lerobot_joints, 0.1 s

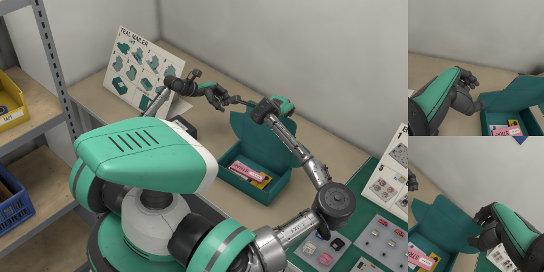R joints 105 27 -83 98 50 -75 66, 594 5 317, 29 4 -96, 95 14 29, 36, tips 15 22 124, 21 72 125, 4 72 125, -13 73 122, -27 75 110. L joints 42 35 -7 89 63 -67 39, 635 240 222, 15 -75 -65, -98 -22 2, 36, tips 15 -22 124, 21 -73 125, 4 -73 125, -12 -73 122, -28 -75 109. Torso joints 255. Base. Camera -379 -485 1269, 56 45 -70, 63 -77 0
{"right_j1.pos": 104.6, "right_j2.pos": 27.5, "right_j3.pos": -83.4, "right_j4.pos": 98.0, "right_j5.pos": 50.1, "right_j6.pos": -74.8, "right_j7.pos": 66.2, "right_grip.pos": 37, "right_thumb_x.pos": 15.0, "right_thumb_y.pos": 21.7, "right_thumb_z.pos": 124.0, "right_index_x.pos": 21.1, "right_index_y.pos": 72.2, "right_index_z.pos": 125.1, "right_middle_x.pos": 4.2, "right_middle_y.pos": 72.3, "right_middle_z.pos": 125.4, "right_ring_x.pos": -12.6, "right_ring_y.pos": 73.2, "right_ring_z.pos": 121.5, "right_little_x.pos": -27.1, "right_little_y.pos": 75.4, "right_little_z.pos": 109.6, "left_j1.pos": 41.8, "left_j2.pos": 35.3, "left_j3.pos": -7.5, "left_j4.pos": 89.0, "left_j5.pos": 63.3, "left_j6.pos": -67.2, "left_j7.pos": 39.0, "left_grip.pos": 38, "left_thumb_x.pos": 15.2, "left_thumb_y.pos": -21.6, "left_thumb_z.pos": 123.9, "left_index_x.pos": 20.8, "left_index_y.pos": -72.7, "left_index_z.pos": 125.0, "left_middle_x.pos": 4.2, "left_middle_y.pos": -72.6, "left_middle_z.pos": 125.4, "left_ring_x.pos": -12.4, "left_ring_y.pos": -72.9, "left_ring_z.pos": 121.8, "left_little_x.pos": -27.8, "left_little_y.pos": -75.0, "left_little_z.pos": 109.4, "t1.pos": 255.4, "forward.pos": 0.0, "left.pos": 0.0, "turn_left.pos": 0.0}

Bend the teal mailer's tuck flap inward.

{"right_j1.pos": 103.7, "right_j2.pos": 25.6, "right_j3.pos": -83.3, "right_j4.pos": 91.8, "right_j5.pos": 47.9, "right_j6.pos": -70.6, "right_j7.pos": 63.6, "right_grip.pos": 37, "right_thumb_x.pos": 15.1, "right_thumb_y.pos": 21.5, "right_thumb_z.pos": 124.0, "right_index_x.pos": 21.0, "right_index_y.pos": 72.4, "right_index_z.pos": 125.1, "right_middle_x.pos": 4.3, "right_middle_y.pos": 72.9, "right_middle_z.pos": 124.8, "right_ring_x.pos": -12.6, "right_ring_y.pos": 73.1, "right_ring_z.pos": 121.5, "right_little_x.pos": -27.0, "right_little_y.pos": 75.2, "right_little_z.pos": 109.6, "left_j1.pos": 41.8, "left_j2.pos": 35.3, "left_j3.pos": -7.4, "left_j4.pos": 89.1, "left_j5.pos": 63.4, "left_j6.pos": -67.2, "left_j7.pos": 39.1, "left_grip.pos": 38, "left_thumb_x.pos": 15.3, "left_thumb_y.pos": -21.4, "left_thumb_z.pos": 124.0, "left_index_x.pos": 20.7, "left_index_y.pos": -72.8, "left_index_z.pos": 125.0, "left_middle_x.pos": 4.2, "left_middle_y.pos": -72.4, "left_middle_z.pos": 125.9, "left_ring_x.pos": -12.4, "left_ring_y.pos": -73.3, "left_ring_z.pos": 121.8, "left_little_x.pos": -27.2, "left_little_y.pos": -75.3, "left_little_z.pos": 109.1, "t1.pos": 255.3, "forward.pos": -0.1, "left.pos": -0.1, "turn_left.pos": 0.0}
